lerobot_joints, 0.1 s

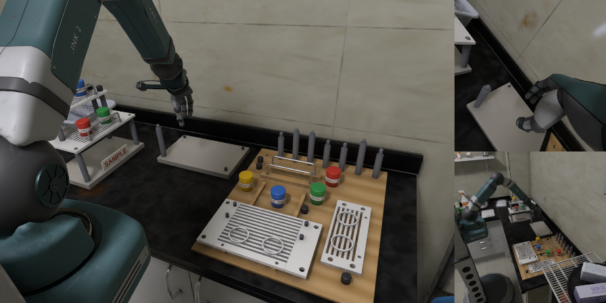R joints -5 44 97 2 2, 686 68 164, 1 2 -100, 100 6 1, 43, tips 15 18 124, 24 76 125, 7 76 125. Torso joints 712. Base. Camera -147 -313 601, 81 24 -53, 25 -97 -6
{"j1.pos": -4.8, "j2.pos": 43.6, "j3.pos": 97.2, "j4.pos": 1.8, "j5.pos": 1.7, "grip.pos": 45, "thumb_x.pos": 15.0, "thumb_y.pos": 17.6, "thumb_z.pos": 123.9, "index_x.pos": 24.4, "index_y.pos": 75.6, "index_z.pos": 125.3, "middle_x.pos": 6.7, "middle_y.pos": 75.6, "middle_z.pos": 125.1, "t1.pos": 712.1, "forward.pos": 0.0, "left.pos": 0.0, "turn_left.pos": 0.0}

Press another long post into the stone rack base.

{"j1.pos": 0.3, "j2.pos": 44.3, "j3.pos": 96.1, "j4.pos": 2.3, "j5.pos": 1.6, "grip.pos": 45, "thumb_x.pos": 15.0, "thumb_y.pos": 17.8, "thumb_z.pos": 123.9, "index_x.pos": 23.4, "index_y.pos": 75.6, "index_z.pos": 125.3, "middle_x.pos": 6.8, "middle_y.pos": 75.6, "middle_z.pos": 125.0, "t1.pos": 712.1, "forward.pos": -0.1, "left.pos": 0.0, "turn_left.pos": 0.0}
